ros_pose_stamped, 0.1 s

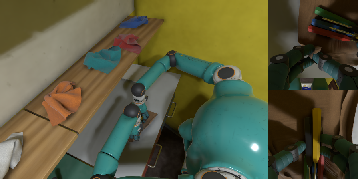R 426 -92 849, -1 6 -100, -99 13 2, 22, tips 0 -21 145, 12 18 146, -12 17 146. L 392 22 873, 1 -9 -100, 5 -99 9, 0, tips 0 7 147, 12 -6 148, -12 -6 147. Base. Camera 173 393 1659, 34 -61 -71, -91 -42 -7
right_pose: {position: {x: 0.4259, y: -0.0921, z: 0.8489}, orientation: {x: -0.657, y: 0.753, z: 0.029, w: 0.016}}
right_gripper: {position: 0.0219}
right_thumb: {thumb_x: 0.0000, thumb_y: -0.0212, thumb_z: 0.1449}
right_index: {index_x: 0.0115, index_y: 0.0184, index_z: 0.1460}
right_middle: {middle_x: -0.0115, middle_y: 0.0172, middle_z: 0.1463}
left_pose: {position: {x: 0.3919, y: 0.0219, z: 0.8726}, orientation: {x: 0.999, y: 0.025, z: 0.002, w: 0.047}}
left_gripper: {position: 0.0000}
left_thumb: {thumb_x: 0.0000, thumb_y: 0.0067, thumb_z: 0.1468}
left_index: {index_x: 0.0115, index_y: -0.0058, index_z: 0.1483}
left_middle: {middle_x: -0.0115, middle_y: -0.0058, middle_z: 0.1472}
base: {forward: 0.0000, left: 0.0000, turn_left: 0.000}

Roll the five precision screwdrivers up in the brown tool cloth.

right_pose: {position: {x: 0.4253, y: -0.0912, z: 0.8469}, orientation: {x: -0.658, y: 0.752, z: 0.029, w: 0.016}}
right_gripper: {position: 0.0069}
right_thumb: {thumb_x: 0.0000, thumb_y: -0.0165, thumb_z: 0.1437}
right_index: {index_x: 0.0115, index_y: 0.0157, index_z: 0.1452}
right_middle: {middle_x: -0.0115, middle_y: 0.0134, middle_z: 0.1453}
left_pose: {position: {x: 0.3920, y: 0.0218, z: 0.8727}, orientation: {x: 0.999, y: 0.025, z: 0.002, w: 0.047}}
left_thumb: {thumb_x: 0.0000, thumb_y: -0.0030, thumb_z: 0.1427}
left_index: {index_x: 0.0115, index_y: 0.0038, index_z: 0.1443}
left_middle: {middle_x: -0.0115, middle_y: 0.0000, middle_z: 0.1446}
base: {forward: 0.0002, left: 0.0000, turn_left: 0.000}
